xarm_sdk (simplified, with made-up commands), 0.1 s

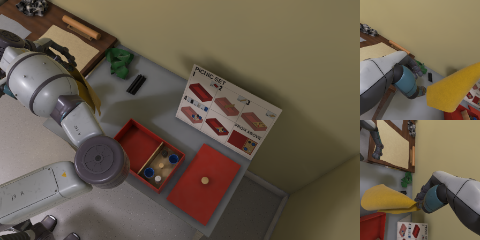R 651 -69 434, 31 -51 -81, 70 70 -17, 0, tips 19 49 152, 32 59 154, 5 60 154. L 552 104 241, 41 -79 -47, -89 -46 1, 36, tips 21 -30 153, 30 -86 155, 6 -86 154. Base. Camera 327 -746 1287, 38 23 -90, 54 -84 1
right.set_servo_cartesian([650.6, -69.4, 434.5, -168.0, 34.5, 141.8])
right.set_gripper_position(0)
right.move_thumb(19.0, 49.0, 152.4)
right.move_index(31.6, 58.6, 153.7)
right.move_middle(5.2, 59.8, 154.2)
left.set_servo_cartesian([551.6, 104.4, 241.0, 179.2, -62.2, -61.7])
left.set_gripper_position(260)
left.move_thumb(21.2, -29.6, 153.3)
left.move_index(30.1, -86.4, 154.8)
left.move_middle(5.6, -86.5, 154.4)
base.move(0.0, 0.0, 0.0)

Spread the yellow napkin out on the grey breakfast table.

right.set_servo_cartesian([656.0, -71.5, 434.3, -168.9, 33.7, 137.2])
right.move_thumb(25.2, 76.5, 141.1)
right.move_index(27.9, 41.2, 145.5)
right.move_middle(6.7, 50.7, 149.6)
left.set_gripper_position(259)
left.move_thumb(21.2, -29.5, 153.3)
left.move_index(30.1, -86.5, 155.1)
left.move_middle(5.6, -85.8, 154.7)
base.move(0.0, -0.1, 0.0)
